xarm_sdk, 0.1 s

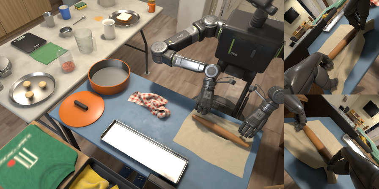R 450 -41 807, 0 0 -100, 96 26 0, 0, tips 16 39 126, 23 49 125, 8 48 126, -13 47 122, -28 49 109. L 429 166 798, 0 1 -100, -95 32 0, 44, tips 15 -17 124, 21 -76 125, 4 -76 125, -13 -77 122, -28 -79 109. Base. Camera 1164 29 1691, -55 -35 -76, -54 84 0
right.set_servo_cartesian([449.8, -41.3, 807.5, -179.9, 0.0, 105.4])
right.set_gripper_position(0)
right.move_thumb(16.2, 39.0, 126.2)
right.move_index(22.5, 49.2, 125.3)
right.move_middle(7.8, 48.4, 126.1)
right.move_ring(-13.0, 47.4, 121.7)
right.move_little(-27.9, 48.7, 108.7)
left.set_servo_cartesian([429.3, 166.1, 798.0, 179.8, 0.3, -108.8])
left.set_gripper_position(390)
left.move_thumb(14.7, -17.2, 124.0)
left.move_index(20.8, -76.3, 125.2)
left.move_middle(4.0, -76.3, 125.3)
left.move_ring(-12.6, -76.5, 121.9)
left.move_little(-27.8, -79.0, 109.4)
base.move(0.0, 0.0, 0.0)

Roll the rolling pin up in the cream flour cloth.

right.set_servo_cartesian([449.8, -41.3, 807.4, -179.9, 0.0, 105.4])
right.move_thumb(19.4, 77.3, 108.3)
right.move_index(18.3, 30.1, 116.3)
right.move_middle(5.1, 37.7, 119.8)
left.set_servo_cartesian([429.7, 166.3, 785.2, 179.8, 0.3, -108.8])
left.set_gripper_position(394)
left.move_thumb(14.1, -16.8, 123.7)
left.move_index(20.7, -76.4, 125.2)
left.move_middle(4.0, -76.4, 125.2)
left.move_ring(-12.5, -76.6, 121.8)
left.move_little(-27.8, -79.2, 109.4)
